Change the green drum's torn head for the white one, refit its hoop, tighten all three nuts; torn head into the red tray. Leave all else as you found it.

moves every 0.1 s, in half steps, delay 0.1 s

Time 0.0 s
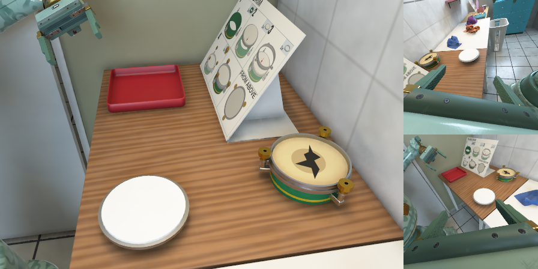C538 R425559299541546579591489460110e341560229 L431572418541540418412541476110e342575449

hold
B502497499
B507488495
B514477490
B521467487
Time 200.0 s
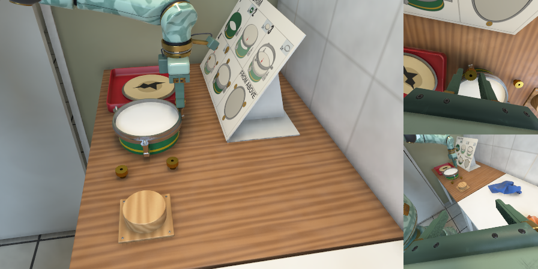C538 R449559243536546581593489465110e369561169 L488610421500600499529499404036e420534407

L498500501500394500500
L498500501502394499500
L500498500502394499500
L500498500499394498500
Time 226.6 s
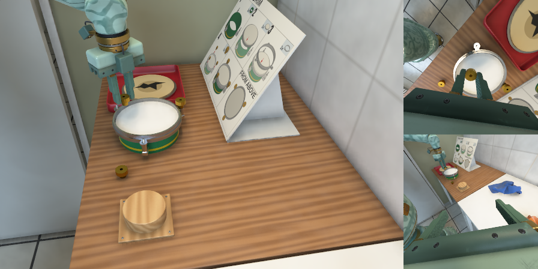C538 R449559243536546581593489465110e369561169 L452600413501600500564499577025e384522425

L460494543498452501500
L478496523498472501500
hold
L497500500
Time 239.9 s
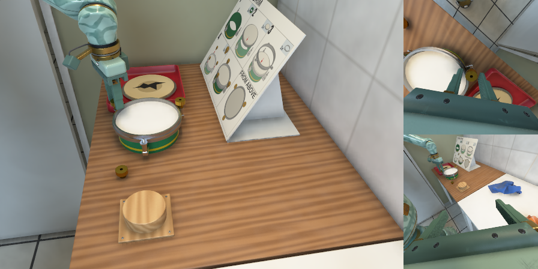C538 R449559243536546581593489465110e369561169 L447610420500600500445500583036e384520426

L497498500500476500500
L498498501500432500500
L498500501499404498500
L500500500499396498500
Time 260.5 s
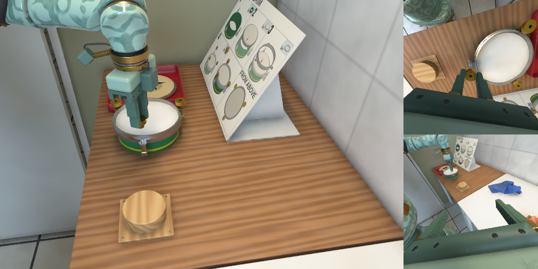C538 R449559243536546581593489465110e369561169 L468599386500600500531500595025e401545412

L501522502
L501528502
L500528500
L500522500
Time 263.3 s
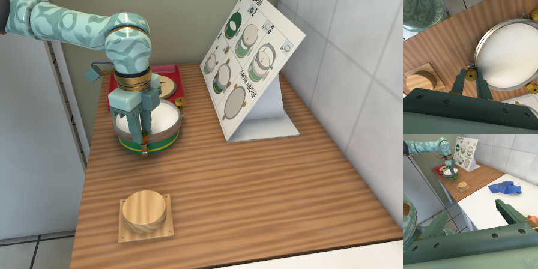C538 R449559243536546581593489465110e369561169 L469609386500600500561500579025e401547411

L500500503503604500500
L500500503503604500500
L500500503503604500500
L500500503501606502500
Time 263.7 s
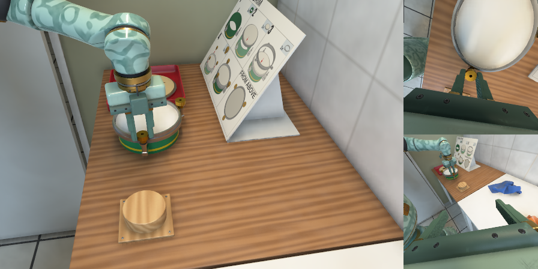C538 R449559243536546581593489465110e369561169 L469610386500600500599500511025e403542413

L500500503501606502500
L500500503502604499500
L500500500501604502500
L500500500501606502500
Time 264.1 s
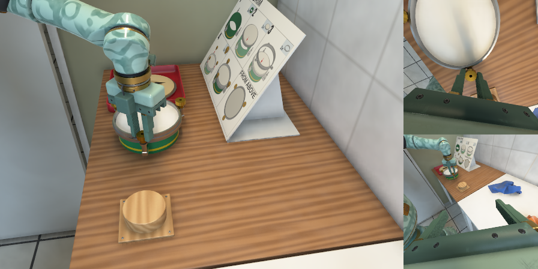C538 R449559243536546581593489465110e369561169 L469610386500600500577500436025e404538415

L500498500503606500500
L498498501503606500500
L498498501501604502500
L498498501501606502500
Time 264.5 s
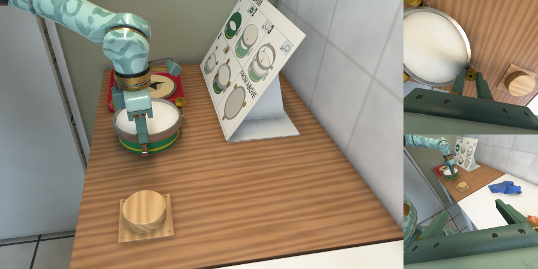C538 R449559243536546581593489465110e369561169 L469610386500600500508500400025e405535416

L501498502503606500500
L501498502503604500500
L501498502503606500500
L498500501503606500500
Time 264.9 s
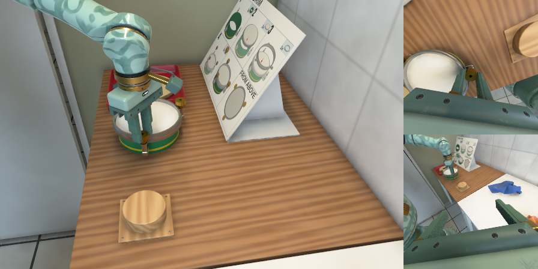C538 R449559243536546581593489465110e369561169 L469610386500600500433500425025e406533416

L498500501503606500500
L498500501503606500500
L498500501503604500500
L498498501501606502500
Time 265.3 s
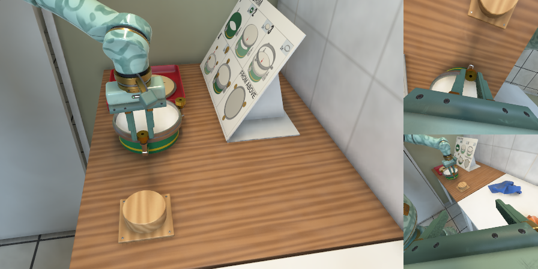C538 R449559243536546581593489465110e369561169 L469610386500600500400500497025e407530416

L500498500501604502500
L500500500501606502500
L500500500501600502500
L500498500501562502500
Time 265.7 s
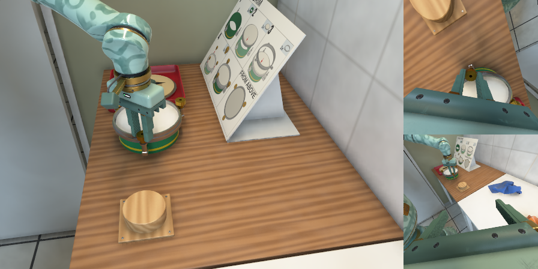C538 R449559243536546581593489465110e369561169 L469610386500600500427501568025e408528416

hold
hold
hold
hold
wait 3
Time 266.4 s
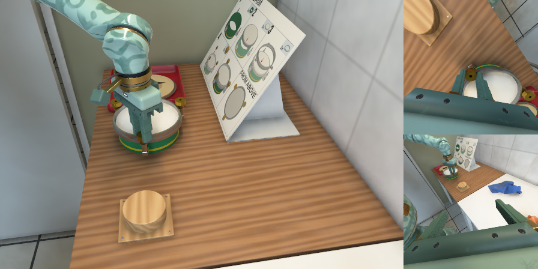C538 R449559243536546581593489465110e369561169 L469610386500600500433500574025e408528416

L498498501502500499511
hold
hold
hold
L500500500498476501500
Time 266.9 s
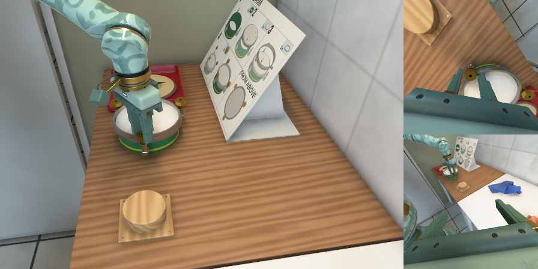C538 R449559243536546581593489465110e369561169 L469610386501600500433500574036e408528416

L500498500498434501500
L499498498500406500500
L499500498500398500500
L500500500499394498500
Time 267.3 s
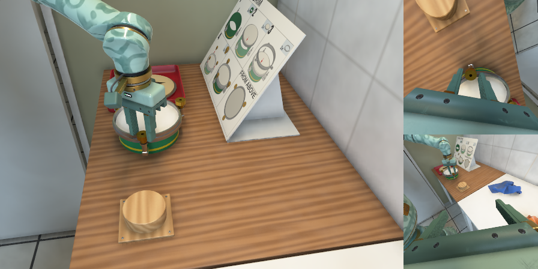C538 R449559243536546581593489465110e369561169 L469609386500600500405500531036e408530416

L498500501499394498500
L499500498499392498500
L499500498499396498500
L500500500499394498500
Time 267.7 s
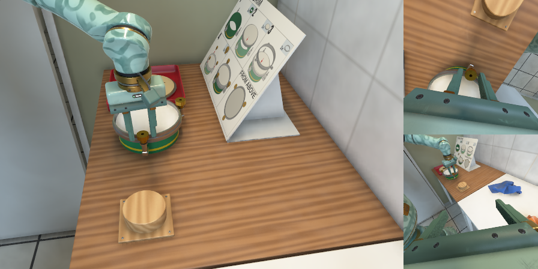C538 R449559243536546581593489465110e369561169 L469610386500600500412500452036e407532416

L500498500500394500500
L500500500500394500500
L499500498499394498500
L500500500500394497500
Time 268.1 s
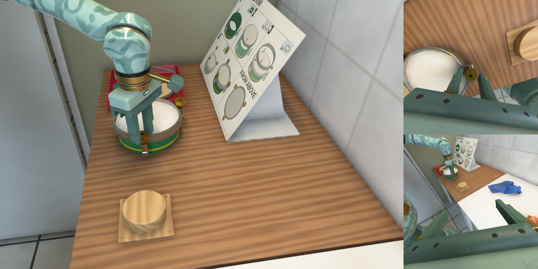C538 R449559243536546581593489465110e369561169 L469610386500600500473500404036e406534416

L498500501500394500500
L498500501500394500500
L499498498499394498500
L499498498499394498500
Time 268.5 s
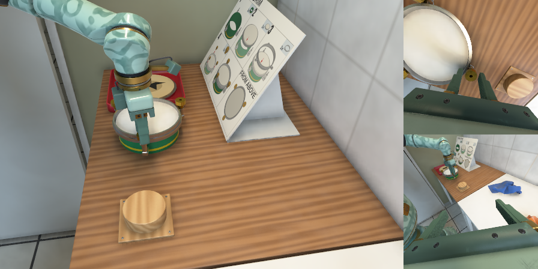C538 R449559243536546581593489465110e369561169 L469610386500600500551500414036e404537415

L499500498500394500500
L500500500500396500500
L500500500499394498500
L500500500499394498500
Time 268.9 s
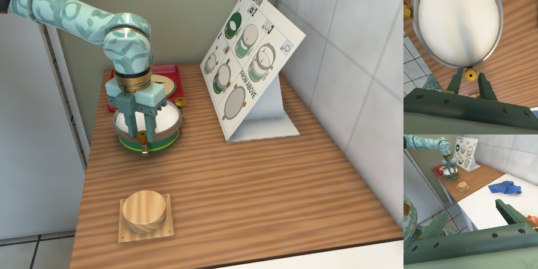C538 R449559243536546581593489465110e369561169 L469609386500600500597500477036e403541414

L497500500500394500500
L498500501500396500500
L500500500499396498500
L499500498499394498500
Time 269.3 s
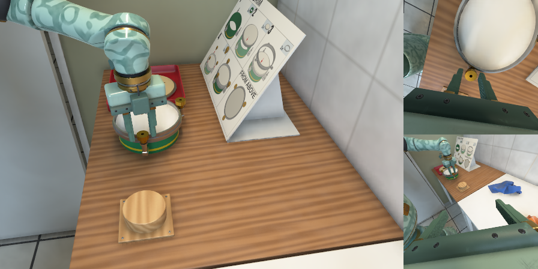C538 R449559243536546581593489465110e369561169 L469610386500600500584500554036e402545412

L499500498500394500500
L500500500500420500500
L500500500500460500500
hold
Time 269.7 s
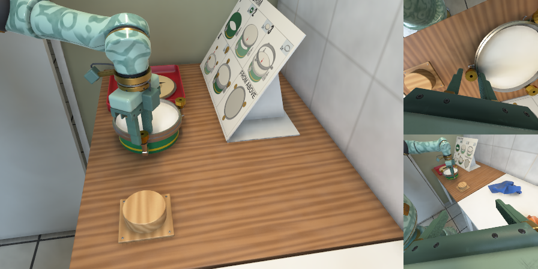C538 R449559243536546581593489465110e369561169 L469610386500600500532500595036e401548411

hold
L500498500500502500479
hold
hold
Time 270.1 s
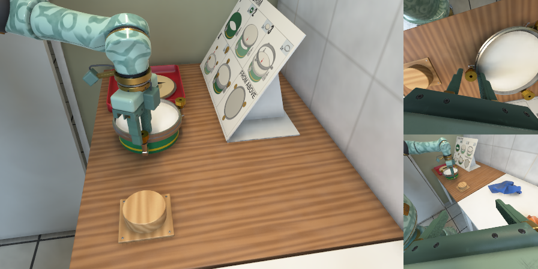C538 R449559243536546581593489465110e369561169 L469610386500600500531500595025e401548411

hold
L500498500500508500500
L500498500500544500500
L500498500500584500500
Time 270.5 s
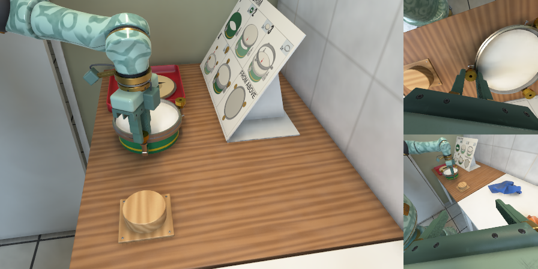C538 R449559243536546581593489465110e369561169 L469610386500600500544500590025e401547411

L500498500500602500500
L500498500501606502500
L498498501501606502500
L498498501501604502500
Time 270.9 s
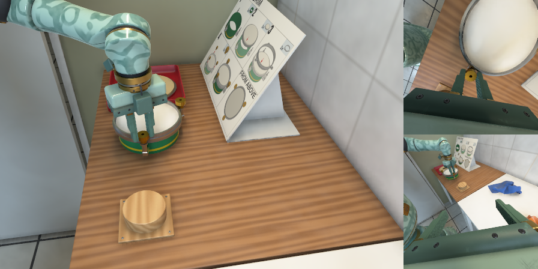C538 R449559243536546581593489465110e369561169 L469610386500600500595500531025e403543413

L498498501503606500500
L498498501501606502500
L500498500501604502500
L500498500501606502500
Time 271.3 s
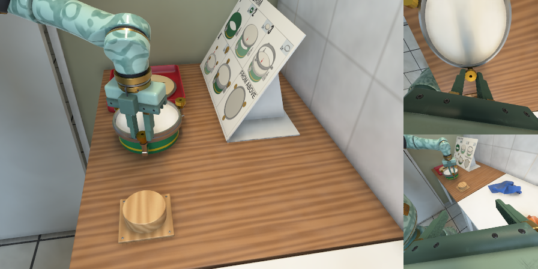C538 R449559243536546581593489465110e369561169 L469610386500600500588500453025e404539415

L498498501501606502500
L498498501501604502500
L500498500503606500500
L500498500503606500500
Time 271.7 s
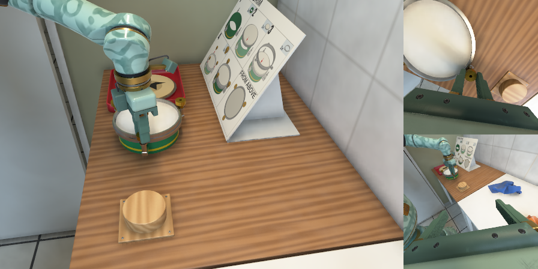C538 R449559243536546581593489465110e369561169 L469610386500600500527500404025e405535415

L500498500503606500500
L498498501503606500500
L498498501503604500500
L498498501503606500500
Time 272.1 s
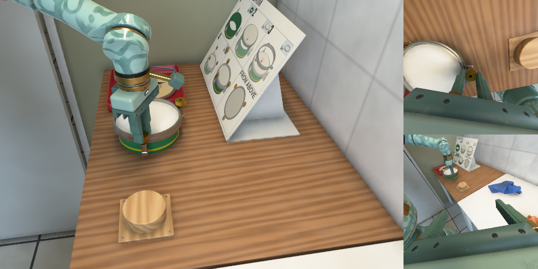C538 R449559243536546581593489465110e369561169 L468610386500600500450500414025e406533416

L500498500503606500500
L501498502503604500500
L501498502503606500500
L501500502503608500500
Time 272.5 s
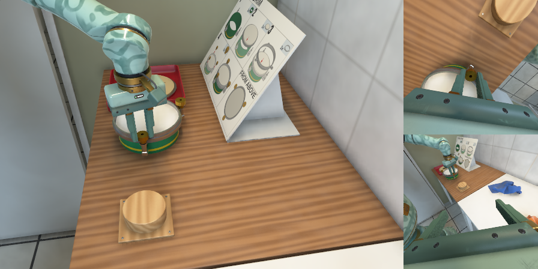C538 R449559243536546581593489465110e369561169 L469610386500600500403500476025e407531416

L498498501503606500500
L498498501501604502500
L500500500501606502500
L500500500501600502500
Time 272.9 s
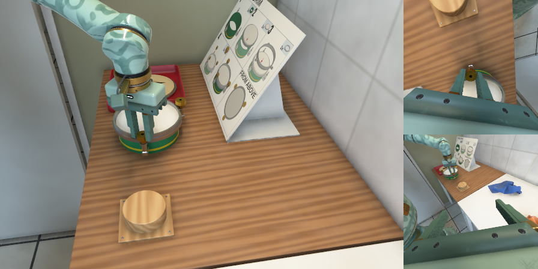C538 R449559243536546581593489465110e369561169 L469610386500600500416500554025e408528416

L498498501501562502500
hold
hold
hold
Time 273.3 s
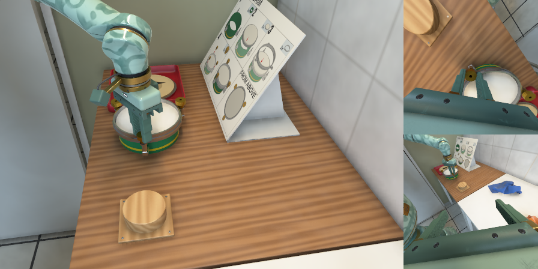C538 R449559243536546581593489465110e369561169 L469610386500600500433500575025e408528416

L500498500501500502511
hold
hold
hold
L500500500500476500500
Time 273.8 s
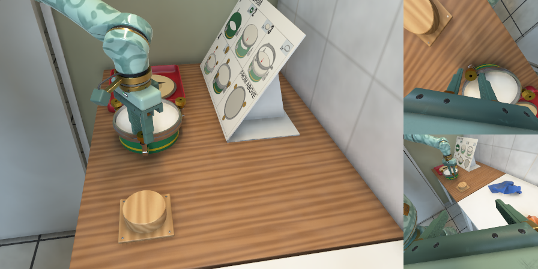C538 R449559243536546581593489465110e369561169 L469610386500600500433500575036e409528416

L500500500499434498500
L497500500499404498500
L497498500499396498500
L500500500499394498500
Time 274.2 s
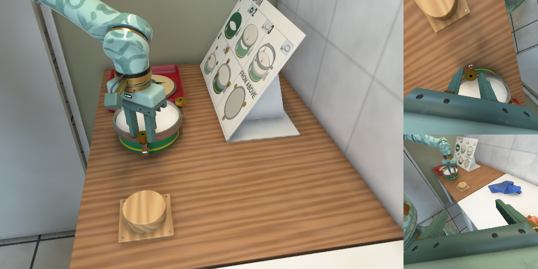C538 R449559243536546581593489465110e369561169 L468610386500600500405500530036e408529416

L500500500500396500500
L500500500500394500500
L500500500499396498500
L500498500499394498500
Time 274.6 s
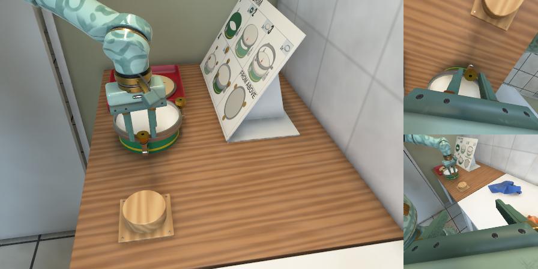C538 R449559243536546581593489465110e369561169 L469610386500600500412500452036e407532416

L499498498499394498500
L499500498499394498500
L500500500499394498500
L500500500500394500500
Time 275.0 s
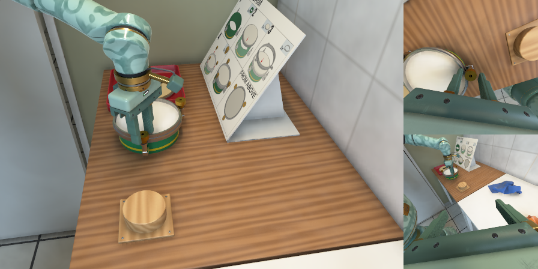C538 R449559243536546581593489465110e369561169 L469610386500600500473500404036e406534416

L498500501500394500500
L498500501499396498500
L500498500499396498500
L499498498500394500500
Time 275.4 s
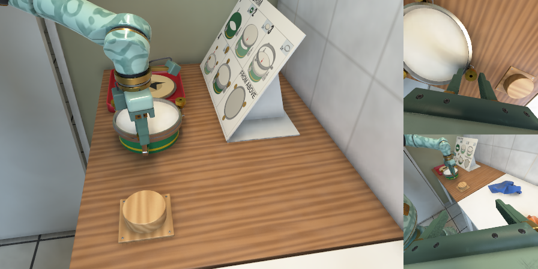C538 R449559243536546581593489465110e369561169 L469610386500600500551500414036e404537415

L500500500500394500500
L500500500499394498500
L500500500499396498500
L499500498500394500500
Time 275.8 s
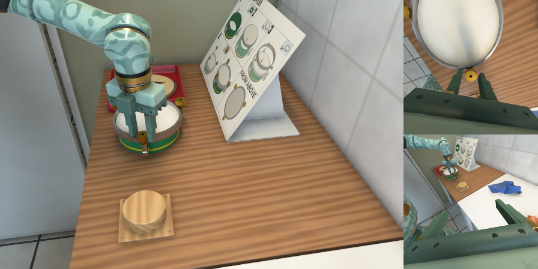C538 R449559243536546581593489465110e369561169 L469610386500600500597500477036e403540414

L500500500500394500500
L500500500500394500500
L498500501500396500500
L499500498499396498500
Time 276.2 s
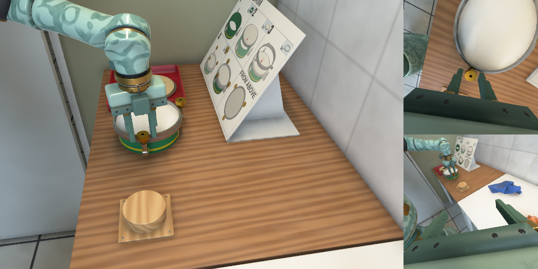C538 R449559243536546581593489465110e369561169 L469610386500600500584500555036e402545412

L499498498499394498500
L500498500500418500500
L500500500500462500500
hold
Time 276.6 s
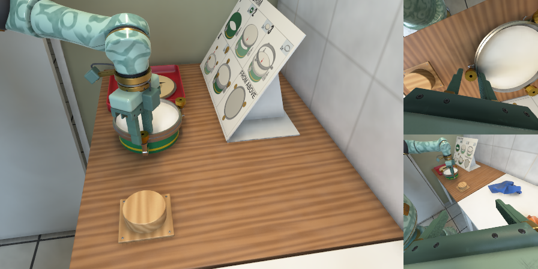C538 R449559243536546581593489465110e369561169 L469610386500600500532500595036e401548411

hold
hold
L500498500500500500479
hold
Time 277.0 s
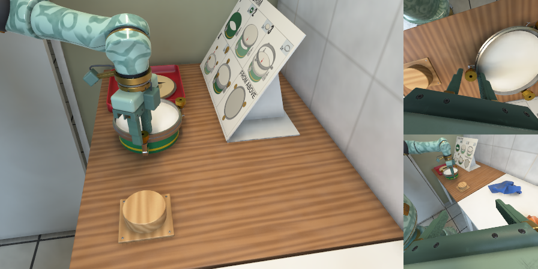C538 R449559243536546581593489465110e369561169 L469610386500600500531500595027e401548411

hold
hold
L500500500500524500500
L500500500500568500500
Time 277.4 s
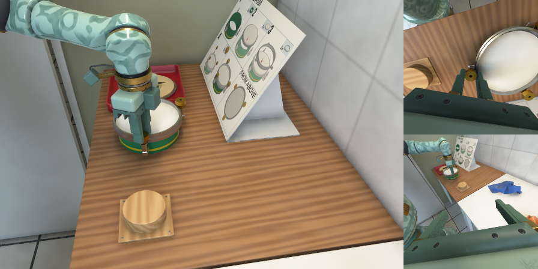C538 R449559243536546581593489465110e369561169 L469610386500600500538500593025e401547411

L500500500503598500500
L500500500503604500500
L498500501501606502500
L498500501501604502500
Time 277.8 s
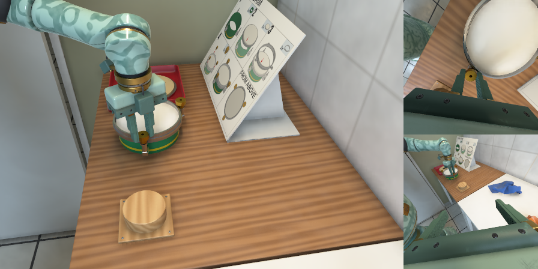C538 R449559243536546581593489465110e369561169 L469610386500600500591500541025e403543413

L500500500501606502500
L500500500501606502500
L498500501501606502500
L498500501501606502500
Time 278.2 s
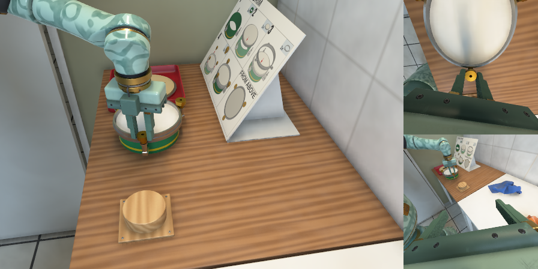C538 R449559243536546581593489465110e369561169 L469610386500600500592500462025e404539414

L498500501501606502500
L498500501503604500500
L498500501503604500500
L498500501501604502500
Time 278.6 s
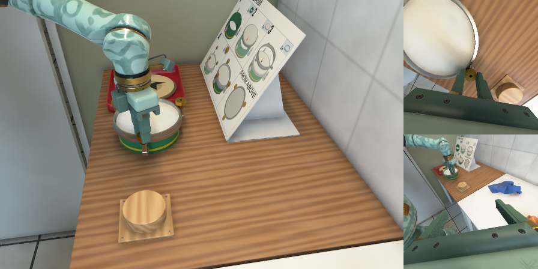C538 R449559243536546581593489465110e369561169 L469610386501600500536499407025e405536415

L500500503503604503500
L500500503504606502500
L500500503503606500500
L500500503503606500500
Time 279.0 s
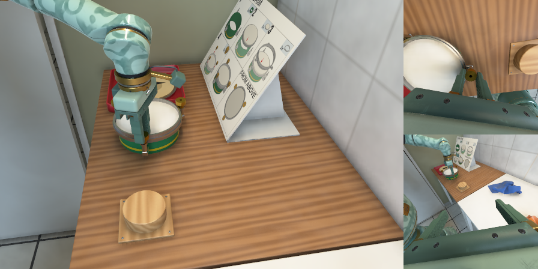C538 R449559243536546581593489465110e369561169 L469610386500600500458499409025e406533416

L501500502503604500500
L501500502503608500500
L501500502502606499500
L501500502502606499500
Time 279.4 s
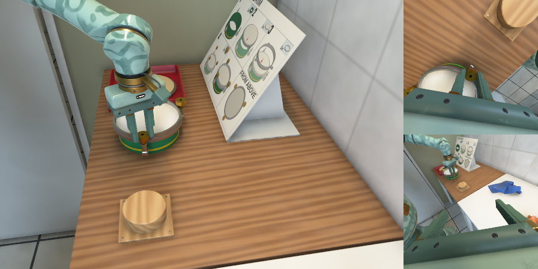C538 R449559243536546581593489465110e369561169 L469610386500600500405500468025e407531416

L501500502503604500500
L501500502503604500500
L501500502503608500500
L501500502501606502500
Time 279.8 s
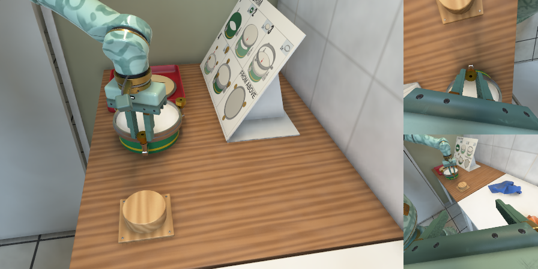C538 R449559243536546581593489465110e369561169 L469610386500600500411500546025e408529416

L500500503501580502500
L500500503500538500500
hold
hold
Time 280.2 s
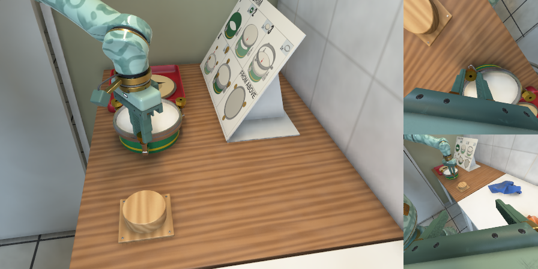C538 R449559243536546581593489465110e369561169 L469610386500600500434500575025e408528416

L500500500500500500511
hold
hold
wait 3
L500498500500492500500
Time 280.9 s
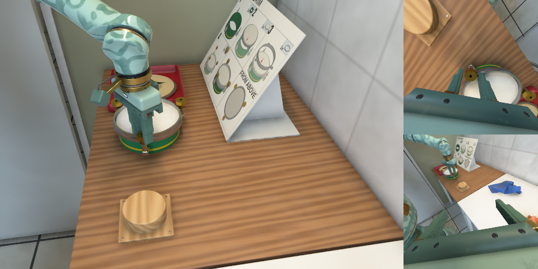C538 R449559243536546581593489465110e369561169 L469610386500600500434500575036e409528416

L500498500500454500500
L500500500500414500500
L500500500500398500500
L499498498499396498500
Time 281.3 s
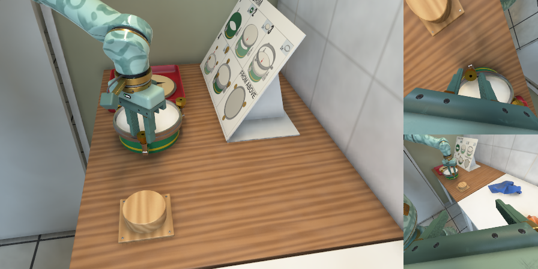C538 R449559243536546581593489465110e369561169 L469610387500600500408500540036e408529416

L499500498499394498500
L498500501499394498500
L500500500499396498500
L500500500499394498500
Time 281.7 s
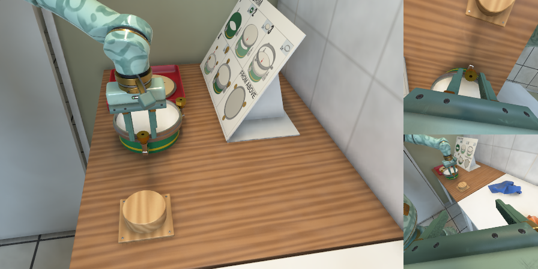C538 R449559243536546581593489465110e369561169 L469610387500600500408500462036e407531416

L500500500499394498500
L499498498500396500500
L499498498500394500500
L498500501499394498500
